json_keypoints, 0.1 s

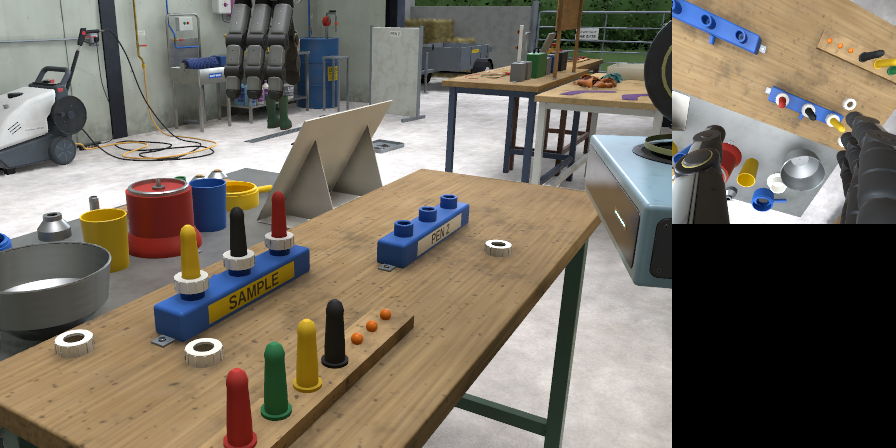R 631 -111 327, 0 0 -100, 0 100 0, 152, tips 0 -92 176, 30 90 178, 0 90 178, -30 90 178. Base. Camera 323 837 425, 21 -93 -31, -98 -22 0
{"arm": {"points": [631.5, -110.8, 447.1, 631.2, -196.8, 327.0, 631.1, -24.5, 327.2], "thumb": [0.0, -92.3, 176.1], "index": [30.3, 90.1, 178.2], "middle": [0.0, 90.1, 178.2], "ring": [-30.3, 90.1, 178.2]}, "base": [0.0, 0.0, 0.000]}

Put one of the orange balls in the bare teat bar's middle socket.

{"arm": {"points": [628.7, -110.9, 448.6, 628.7, -196.9, 328.5, 628.7, -24.6, 328.7]}, "base": [-21.2, 0.0, 0.002]}
